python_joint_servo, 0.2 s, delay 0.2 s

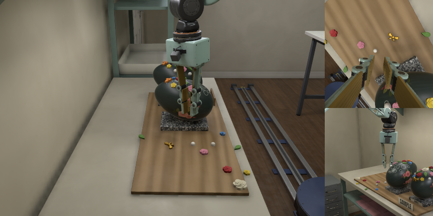R joints -21 51 70 3 62 -30, 906 344 1015, -6 2 -100, 76 -65 -6, 25. Torso joints 149. Base. Camera 965 1257 1446, 4 -90 -43, -100 -4 -1
arm.servo_j([-0.359, 0.885, 1.222, 0.045, 1.086, -0.522])
arm.gripper.move(0.025)
torso.move(0.149)
base.move(0.000, 0.000, 0.000)

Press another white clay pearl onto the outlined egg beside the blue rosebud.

arm.servo_j([-0.397, 0.915, 1.339, 0.003, 0.892, -0.292])
